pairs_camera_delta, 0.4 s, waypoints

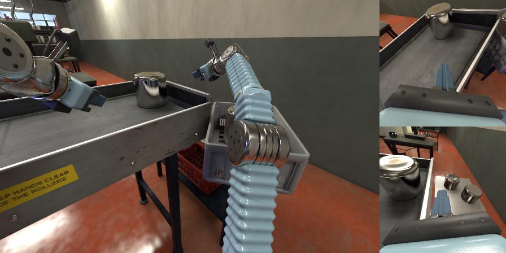R 30 -234 708, -53 -5 85, 71 -57 41, 0. L -235 -68 406, 6 7 100, 87 49 -8, 0. Head -40 29. Camera 1173, 0 -88 -48

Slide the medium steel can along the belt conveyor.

R: position x=-53 y=-22 z=-13 rotation rx=+5.4 ry=-0.1 rz=-1.7 | L: position x=+0 y=+0 z=+0
